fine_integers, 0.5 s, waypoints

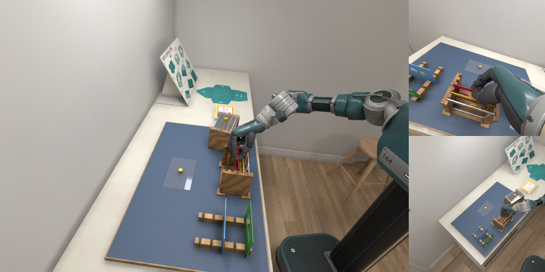R 548 -135 133, 16 37 -92, 95 -31 4, 0, tips 14 41 124, 23 53 126, 6 54 125, -10 43 56, -22 42 51. Base. Camera 772 401 642, -15 -78 -61, -99 13 6
54814,-13528,13290,-23300,-16998,-5225,0,1442,4091,12413,2323,5264,12555,590,5391,12476,-1002,4305,5570,-2180,4161,5087,0,0,0

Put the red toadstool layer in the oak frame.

54949,-13528,11791,-23305,-17004,-5233,0,1453,4018,12403,2325,5174,12558,590,5296,12477,-1036,4248,5580,-2140,4160,5083,17,1,-1
